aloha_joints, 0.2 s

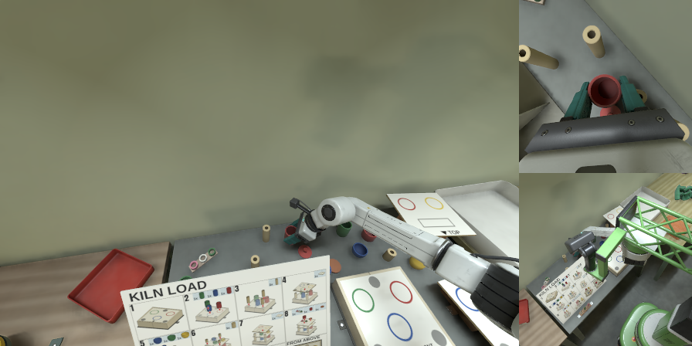R joints 68 53 -99 75 -104 51 -44, 845 -59 844, 32 38 -87, 76 -65 0, 49. Torso joints 554. Base. Camera 522 169 1482, 71 -23 -67, -31 -95 0
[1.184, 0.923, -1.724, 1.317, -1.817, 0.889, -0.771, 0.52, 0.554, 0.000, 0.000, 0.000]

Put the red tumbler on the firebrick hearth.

[1.336, 0.963, -1.769, 1.456, -1.803, 0.939, -0.775, 0.44, 0.554, 0.000, 0.000, 0.000]
